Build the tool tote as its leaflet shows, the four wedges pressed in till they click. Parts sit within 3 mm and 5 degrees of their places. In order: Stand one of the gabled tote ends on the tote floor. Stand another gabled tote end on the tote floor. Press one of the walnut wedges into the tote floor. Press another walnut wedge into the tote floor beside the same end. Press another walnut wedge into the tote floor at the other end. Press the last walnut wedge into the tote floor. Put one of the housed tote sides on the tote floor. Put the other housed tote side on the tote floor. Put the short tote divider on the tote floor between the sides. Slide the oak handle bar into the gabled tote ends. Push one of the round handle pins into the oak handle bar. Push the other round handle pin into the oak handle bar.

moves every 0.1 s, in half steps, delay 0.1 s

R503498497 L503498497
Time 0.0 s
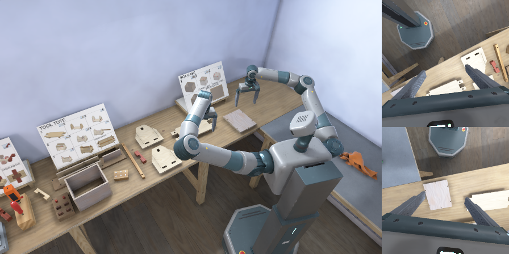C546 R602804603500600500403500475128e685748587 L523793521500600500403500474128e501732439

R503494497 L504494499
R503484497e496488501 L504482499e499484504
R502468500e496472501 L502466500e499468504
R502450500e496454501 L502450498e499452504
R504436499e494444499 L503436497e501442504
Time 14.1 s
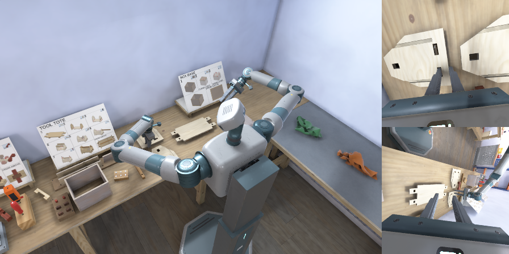C546 R560801603435564459446423466044e668757573 L430869558494599508556511418025e412782472

L500504498488500492500
L499502496493500495490
L501500496498500498490
L499500496500500500477
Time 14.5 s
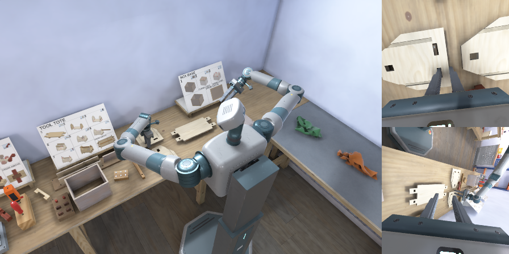C546 R560802603435564459446423466044e668757573 L430870559500600500556500417023e415783476

hold
L499496496
L499480496
L499458496e495474503
L500426498
L500400500
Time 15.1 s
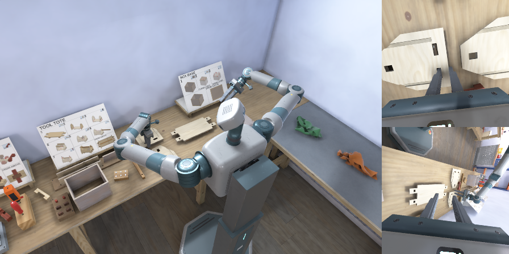C546 R560802603435564459446423466044e668757573 L429868558500600499556499417023e415782476

L502382498
L502374498
L503370497502502500500e490436502
L511374502504506499500e492434502
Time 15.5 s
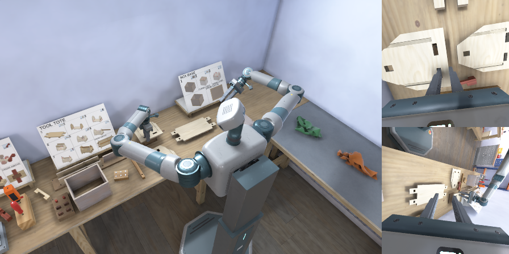C546 R560801603435564459446423466044e668757573 L430848558500600500556500417023e411770475

L538386512510520498500e497446505
L569408525518534496500e502462508
L602444534525550494500e504488507
L620478542531558493500e510510516
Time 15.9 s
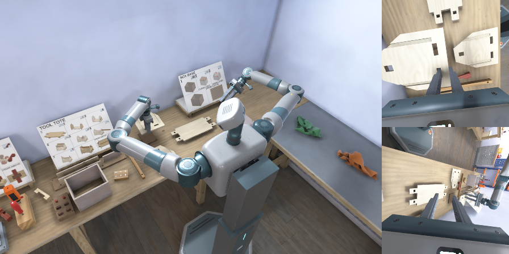C546 R560801603435564459446423466044e668757573 L434832560501600504549503413023e411763475

L631502544533564492500e512528516
L633510546533564492500e517536523
L635512545535564492500e520540524
R499498496 L635514545535564492500e525546529
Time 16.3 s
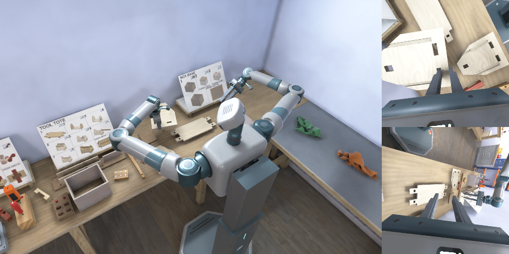C546 R560802603435564459446423466044e668757573 L455831568508598519516517403023e412765478

L635512545535566492500e527548529
L637512543535566490500e532552532
L637512543535566492500e537550537
L636512541535564490500e539550536
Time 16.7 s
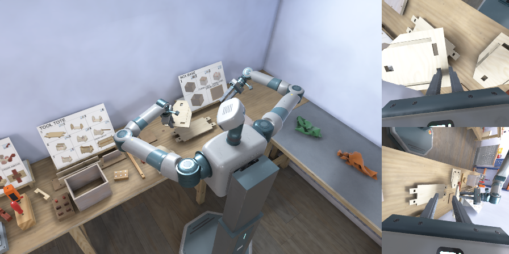C546 R560801603435564459446423466044e668757573 L477833576522593531481535408023e417772483

L636512541535564492500e547550543
L636510539533564491500e551550544
L634512537533562492500e555548545
L624510533531558493500
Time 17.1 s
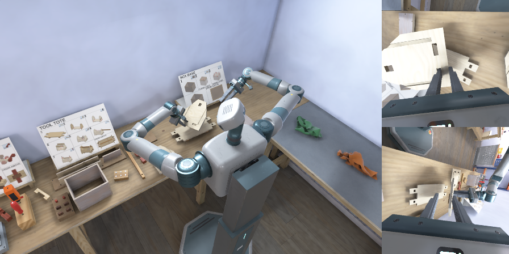C546 R560802603435564459446423466044e668757573 L500836583538585536452552429023e424780489

L602508526527548492500
L576504520521536493500
L545500510513520495500
hold
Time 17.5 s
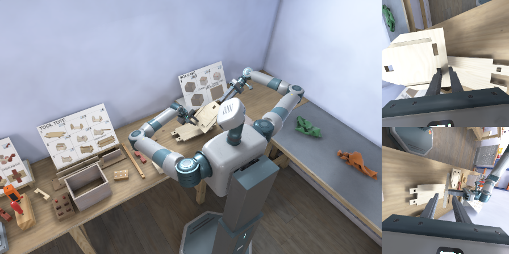C546 R560802603435564459446423466044e668757573 L518838588552578535436562455023e432787496

hold
hold
hold
R487512489
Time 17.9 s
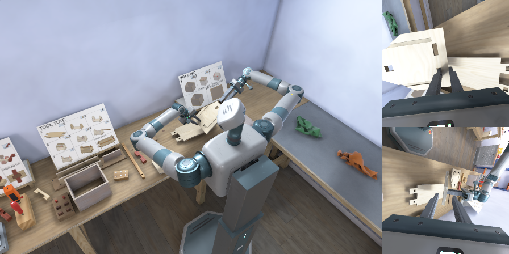C546 R560802603435564459446423466044e668757573 L521838589554577535435564459023e434788496

R473528481500500502500
R454544469
R445552463
R437556459
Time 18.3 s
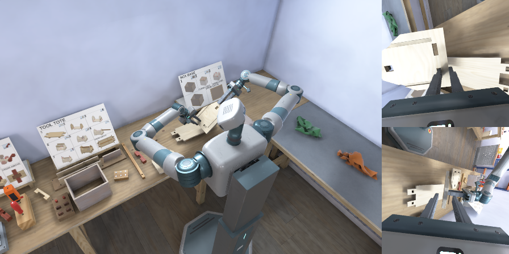C546 R556807600435564459447423466044e667758574 L521838589554577535435564459023e434788497

R437558459e466512524
R437560457
R440556460 L499496496502502498500
R456542467
